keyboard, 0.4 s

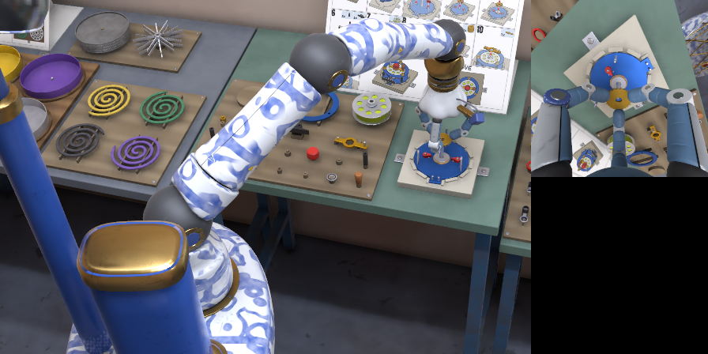R 227 1251 1294, 1 100 0, -99 1 -12, 28, tips 0 -24 133, 19 10 133, -19 10 133. Base. Camera 1317, -7 71 70, 99 10 0

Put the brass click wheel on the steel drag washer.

> f16 x15
